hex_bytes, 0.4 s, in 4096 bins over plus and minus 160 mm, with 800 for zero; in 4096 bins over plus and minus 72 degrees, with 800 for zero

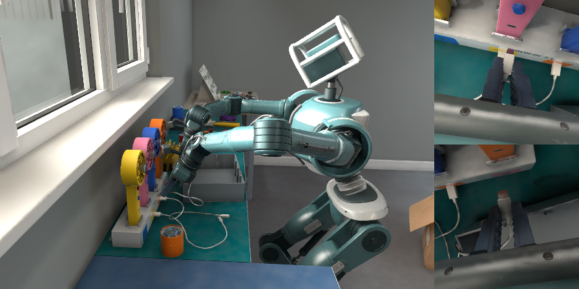R -131 518 1208, -36 93 2, 4 0 100, 15. L -159 526 1002, -59 81 3, 5 0 100, 11. Base. Camera 631, 1 34 94, 100 -2 0

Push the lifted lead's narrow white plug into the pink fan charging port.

800800800800800800FFF84880889B800800800FFF800800800
